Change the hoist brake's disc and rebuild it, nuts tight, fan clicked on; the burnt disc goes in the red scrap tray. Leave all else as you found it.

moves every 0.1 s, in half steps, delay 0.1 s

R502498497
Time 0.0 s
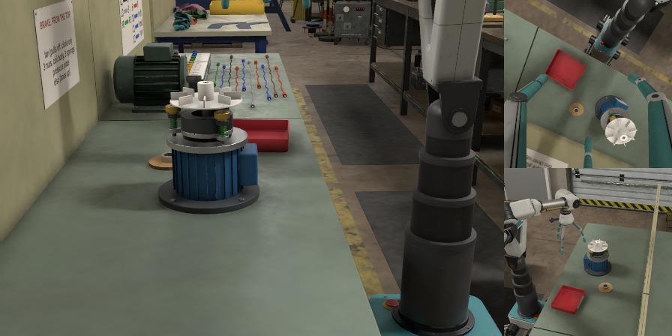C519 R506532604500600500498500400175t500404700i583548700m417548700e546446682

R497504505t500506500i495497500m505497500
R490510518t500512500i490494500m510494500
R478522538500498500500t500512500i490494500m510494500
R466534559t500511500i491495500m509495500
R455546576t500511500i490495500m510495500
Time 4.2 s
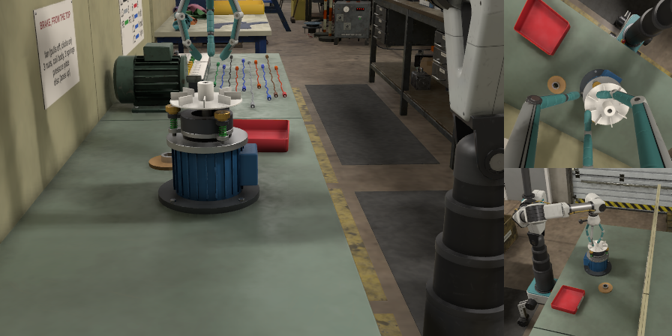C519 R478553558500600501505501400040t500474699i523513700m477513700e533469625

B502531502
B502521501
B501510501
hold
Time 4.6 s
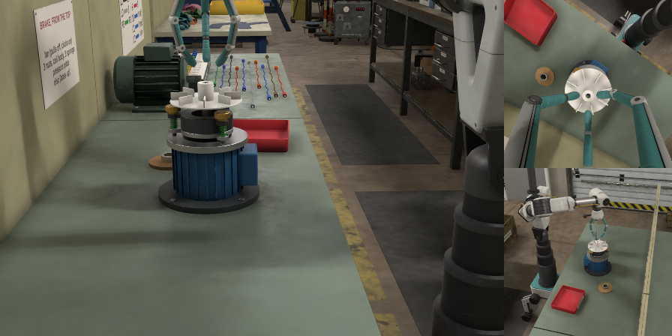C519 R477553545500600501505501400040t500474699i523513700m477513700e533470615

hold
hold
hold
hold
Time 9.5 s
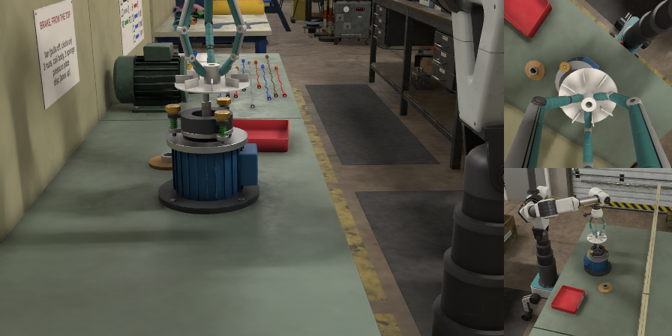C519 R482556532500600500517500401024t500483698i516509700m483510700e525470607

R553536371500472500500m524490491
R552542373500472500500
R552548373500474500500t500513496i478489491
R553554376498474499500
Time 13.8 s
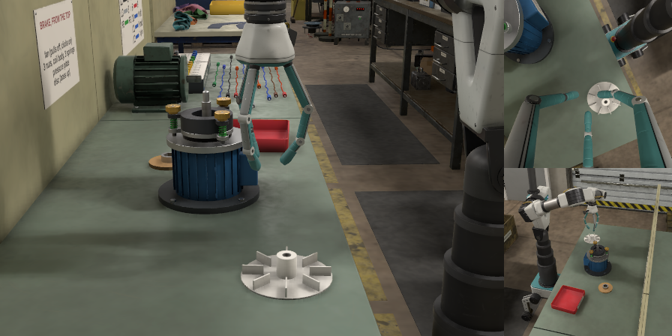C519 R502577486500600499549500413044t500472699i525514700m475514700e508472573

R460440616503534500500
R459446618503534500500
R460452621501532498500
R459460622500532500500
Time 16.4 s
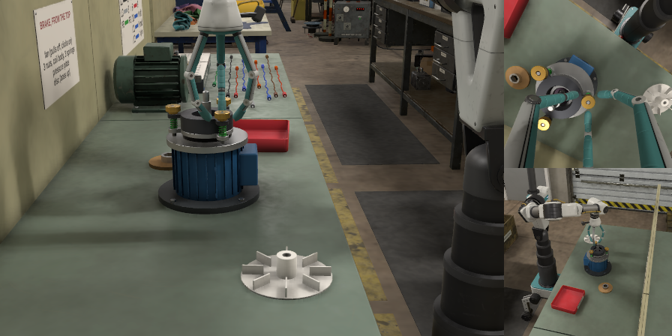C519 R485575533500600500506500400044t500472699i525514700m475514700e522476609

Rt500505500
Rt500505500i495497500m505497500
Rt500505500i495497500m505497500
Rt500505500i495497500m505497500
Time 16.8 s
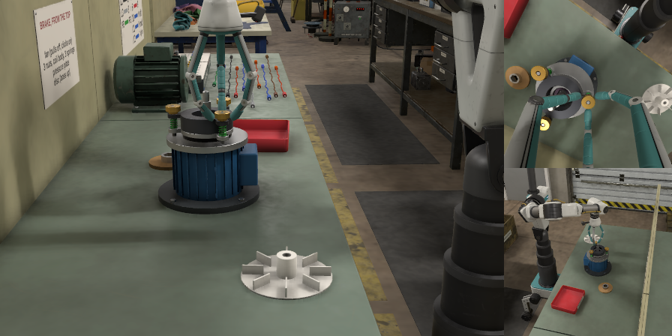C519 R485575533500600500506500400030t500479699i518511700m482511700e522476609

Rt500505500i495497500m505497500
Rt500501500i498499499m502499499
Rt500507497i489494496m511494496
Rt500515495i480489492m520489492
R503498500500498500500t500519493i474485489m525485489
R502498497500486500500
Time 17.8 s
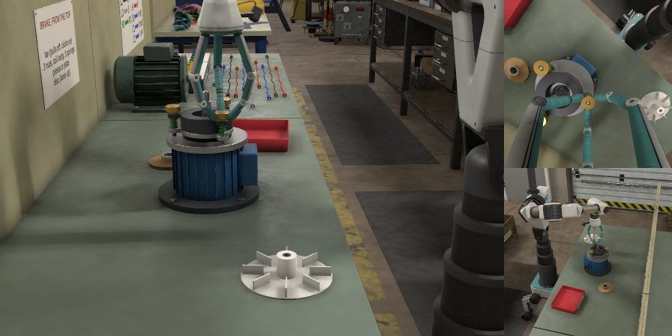C519 R485575533500600500522500402022t500484699i513510699m483507699e522478610

R501496498500460500500i478484490m527489490
R501496498500464500500
R500496497500468500500i481481490m528492489
R501496496500470500500
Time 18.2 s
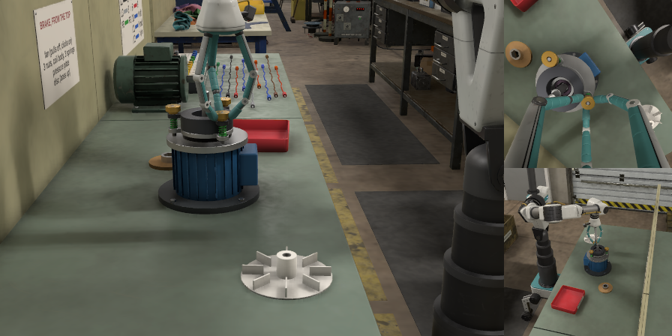C519 R485575533500600500541500409021t500484698i511512699m482505699e522479610

R501496496502470501500i483478490m530495489e500502500
R501496496502470501500
R501496496500470500500i484476490m531497489
R502496497500470500500i485475490m531498489
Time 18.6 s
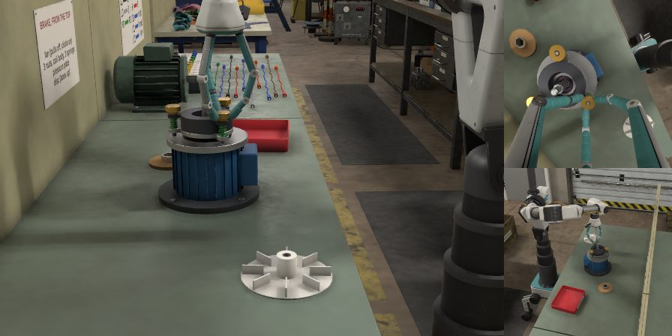C519 R485575533500600501555500416021t500484698i511513699m482505699e522479610

R502496497500470500500
R502496497500468500500i485474490m532499489
R502496497500464500500
R502496497500462500500
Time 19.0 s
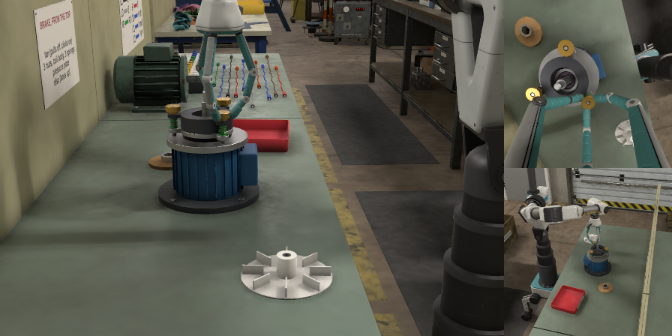C519 R484575533500600500568500427021t500484698i517508700m487510699e521481611

R506498499500464500500t499517494i478480489m526492490
R506498502500474500500t499517494i475484489m521489491
Ri473486489m518487492
Ri473487489m517486492
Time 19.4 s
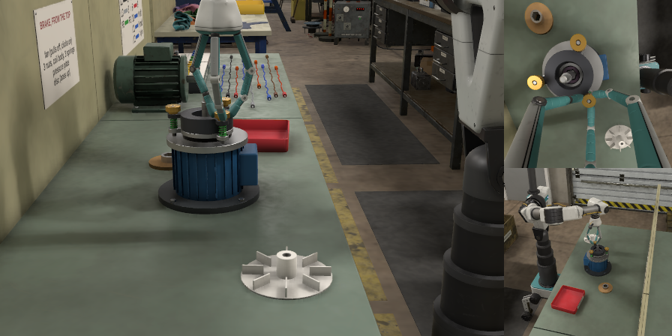C519 R484575532500600500579500439022t500484698i519506700m491512698e521482611

hold
hold
R506498502502452501500t500516495i474487490m517486492e500504503
R506498502502402501500t500515495i476488490m516486492
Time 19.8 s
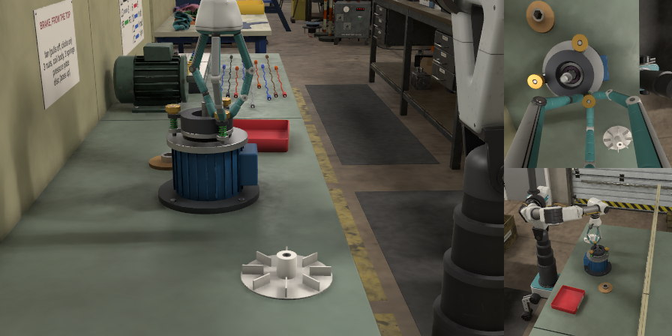C519 R484575532500600500582500443022t500484698i518507700m489511699e521482611

R506498502502360501500t500514496i477488491m515487493
R504498501501344498500t500513496i480487491m517490493e494528508
R503498500501340498500i482486492
R503498500501338498500m518492494
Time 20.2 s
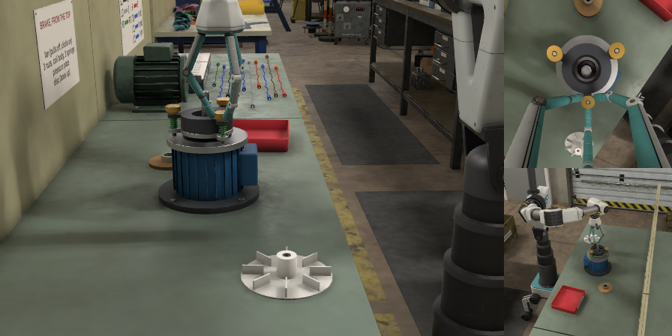C519 R485575533500600500598500519022t500483699i515509699m485509699e521485612

R503498500500338500500t500513496i483487493e497524508
R502496501500338500500m517492494
R503498500500336500500
R503498500500336500500e499522509
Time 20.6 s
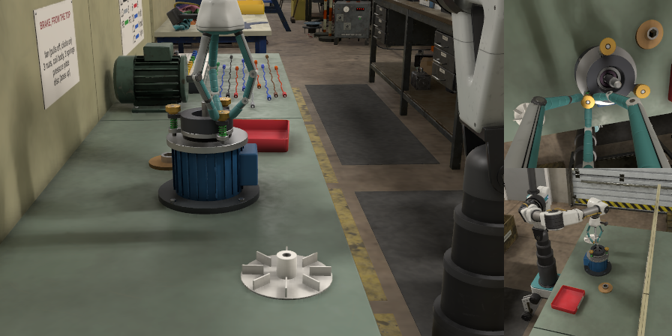C519 R485575533500600500546500589022t500483699i515509699m486509699e520489613

R503498500500336500500
R501496498500338500500
R501498498500338500500e498520506
R501498498500338500500t500513496i483488493m515491494
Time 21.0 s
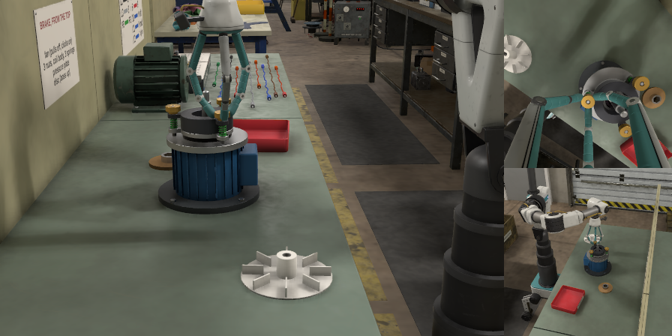C519 R485575533500600500459500591022t500482699i516508699m486509699e519493614

R501496498500336500500
R501496498500336500500e500518507
R501498498500336500500
R502496497500338500500
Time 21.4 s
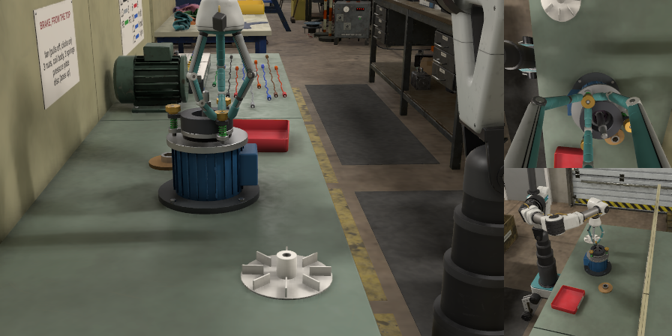C519 R485575533500600500403500525022t500482699i516508699m486509699e519495614

R504498498500338500500e499518504
R504498498500346500500
R504496498500386500500
R504498498500434500500
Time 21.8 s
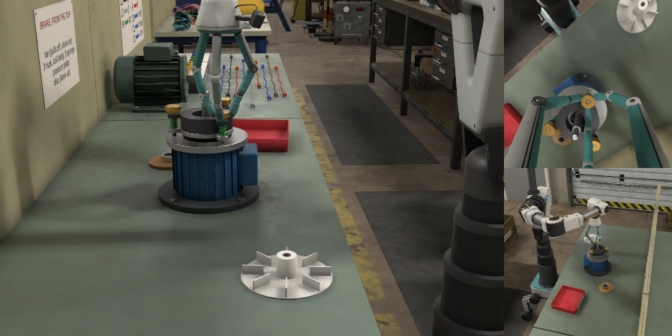C519 R485575533500600500416500446022t500483699i516509699m486509699e518498615

hold
hold
hold
hold
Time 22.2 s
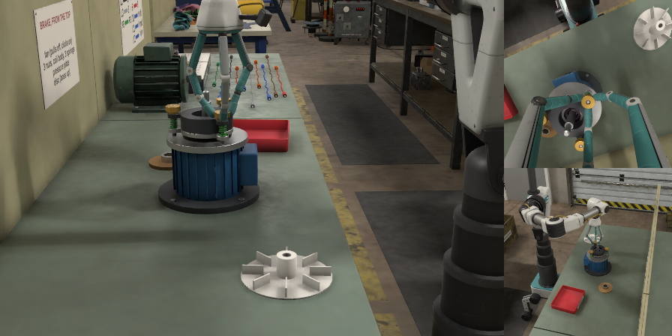C519 R485575533500600500423500436022t500483699i515509699m486509699e518498615

hold
Rt500506498i491493496m508495497
R503498500500508500500t500499500i500500501m500500501
R503496500500550500500i501500500m499500500e505492503
R501496498500598500500t500498500i501500500m499501500
R502498497500636500500t500498500i501501499m498500499
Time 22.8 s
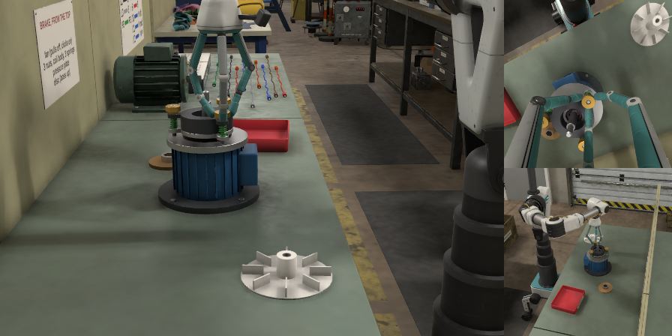C519 R485574533500600500411500454026t500481699i518510700m484511699e519497615

R502498497502654501500t500497500i501502500m498501500e503486500
R501498498502660501500t500492500i507504500m493504500
R501496498500662500500e506480499
R501498498500662500500m495502500
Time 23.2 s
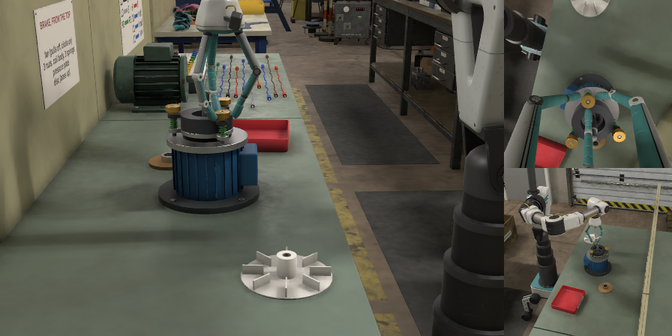C519 R485575533500600501407500537040t500473699i523513700m478514699e519495614

R501498498499662502500
R504498498500662500500t500499501m499500500e506486502
R504498498500662500500
R502496497500664500500e506482499
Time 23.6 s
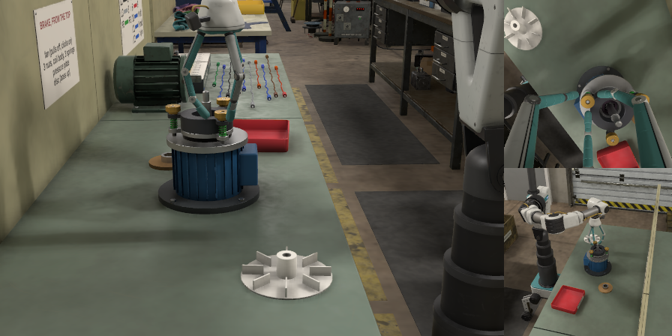C519 R485574533500600500470500595044t500471700i525514700m476514699e519492614

R501498498502664501500
R501498498502664501500e505478496
R502498497502662501500
R504498498500662500500
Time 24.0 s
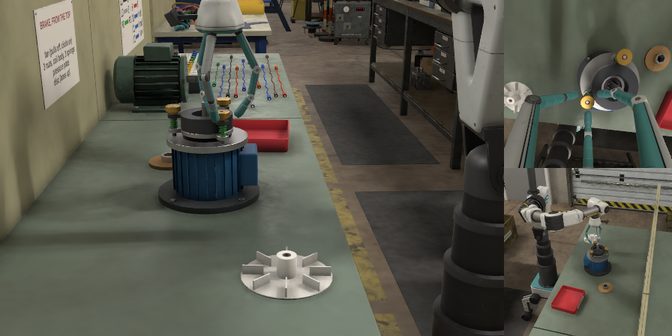C519 R485574533500600500556500583042t500471700i523511699m476514699e520488613

R503498500499664502500i501504500e510478502
R503498500499664502500
R502496497502664501500
R502496497500662500500e508474496
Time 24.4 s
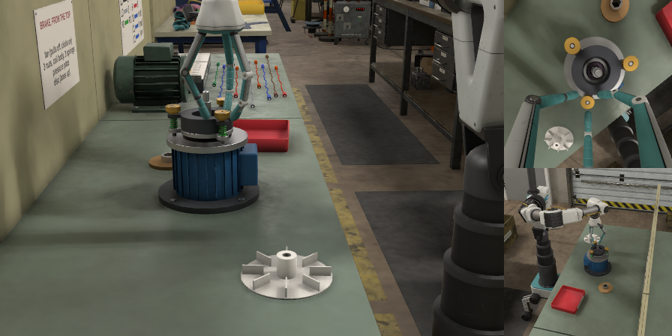C519 R485574533500600500600500507044t500471700i524514699m476514699e521485612

R501498498500662500500
R501498498500662500500
R503498500500664500500e507474493
R501498498500664500500
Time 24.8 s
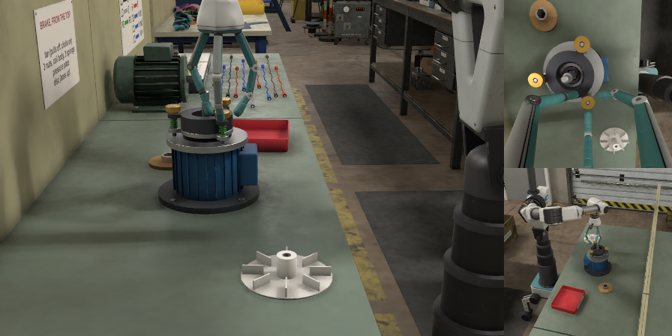C519 R485574533500600500568500427044t500471700i524514699m476514699e522480611

R501498498500654500500
R502498497500612500500
R502498497500564500500
hold
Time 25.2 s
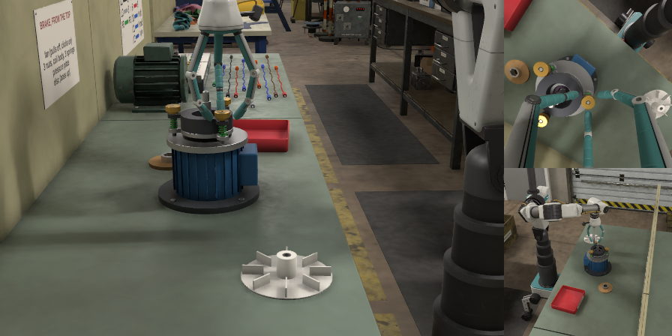C519 R485575533500600500506500400044t500471700i524514699m476514699e522477609

hold
hold
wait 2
Rt500506500i496497500m504498500
hold
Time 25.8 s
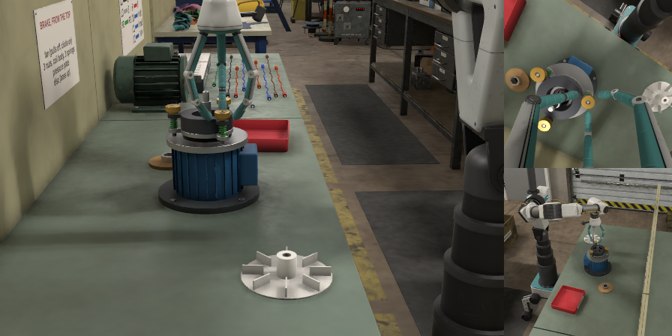C519 R485574533500600500502500400043t500472700i524514699m476514699e522477609

Rt500506500i496497500m504498500
Rt500506500i496498500m504498500
Rt500506500i496498500m504498500
R501498498500492500500t500506500i496498500m504497500
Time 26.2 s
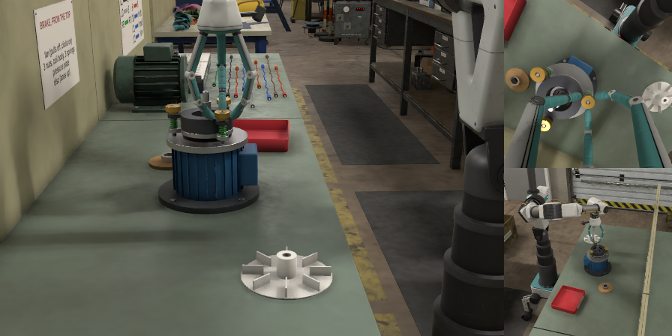C519 R485574533500600500503500400029t500481700i518511699m482511699e522477609

R501498498500450500500t500501499i496498500m504497500e501508506
R502498497500402500500t500500499i500499500m499500500
R502498497500364500500t500507498i494496498m506497498
R503498500500348500500t500513496i488492495m513494495
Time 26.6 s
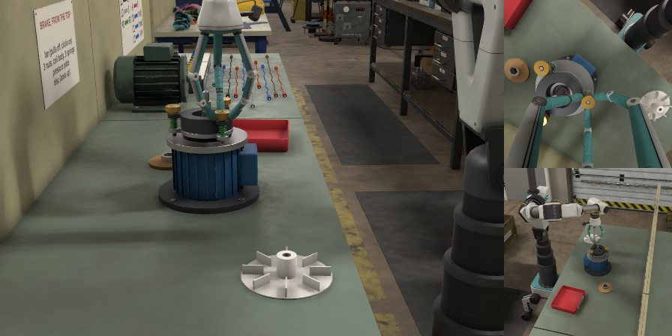C519 R485574533500600500533500406025t500481700i516510700m483509700e522479610

R503496500502340501500t500515496i486491495m515492495e495530514
R502496497502338501500t500515495i485490494m516490494
R504496498502338501500i485489494m517489494
R504496498500338500500e498526510
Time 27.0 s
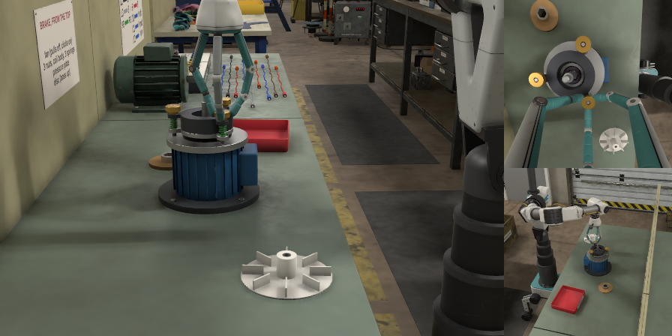C519 R485574533500600500593500465022t500484699i515510699m484509699e521484612

R504496498500338500500
R504496498500336500500
R504496498500336500500e498528510
R503496500500336500500
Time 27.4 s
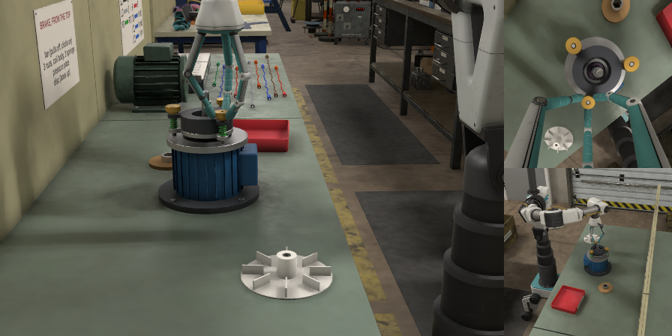C519 R485574533500600500586500551022t500483699i515509699m484509699e520488613

R503496500500338500500e498520506
R503496500500338500500
R503496500502338501500
R503496500502336501500e498520506
